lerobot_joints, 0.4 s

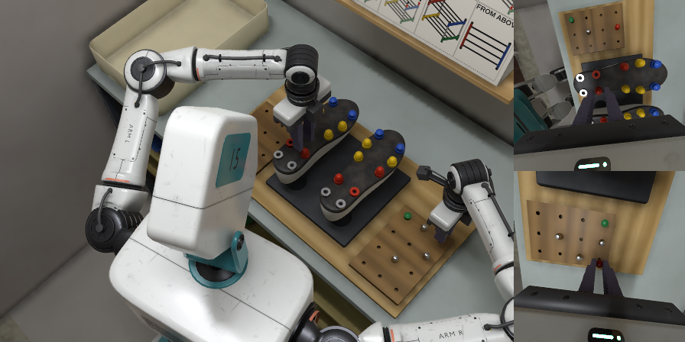R joints 103 56 -105 99 96 -84 -34, 473 -301 70, 1 0 -100, 97 -24 1, 16. L joints 117 18 -99 84 115 -93 -39, 464 57 212, 0 0 -100, 97 -24 0, 25. Torso joints 293. Base. Camera -190 -328 1344, 40 33 -85, 52 -85 -8
{"right_j1.pos": 102.7, "right_j2.pos": 55.9, "right_j3.pos": -104.8, "right_j4.pos": 99.2, "right_j5.pos": 96.1, "right_j6.pos": -84.4, "right_j7.pos": -34.0, "right_grip.pos": 12, "left_j1.pos": 116.7, "left_j2.pos": 18.2, "left_j3.pos": -98.9, "left_j4.pos": 84.3, "left_j5.pos": 115.2, "left_j6.pos": -92.7, "left_j7.pos": -39.2, "left_grip.pos": 19, "t1.pos": 292.9, "forward.pos": 0.0, "left.pos": 0.0, "turn_left.pos": 0.0}

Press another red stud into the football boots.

{"right_j1.pos": 109.4, "right_j2.pos": 54.5, "right_j3.pos": -99.9, "right_j4.pos": 97.0, "right_j5.pos": 101.6, "right_j6.pos": -94.3, "right_j7.pos": -34.1, "right_grip.pos": 0, "left_j1.pos": 116.0, "left_j2.pos": 21.5, "left_j3.pos": -100.5, "left_j4.pos": 75.4, "left_j5.pos": 113.5, "left_j6.pos": -95.8, "left_j7.pos": -51.0, "left_grip.pos": 19, "t1.pos": 293.2, "forward.pos": 0.0, "left.pos": 0.0, "turn_left.pos": 0.0}
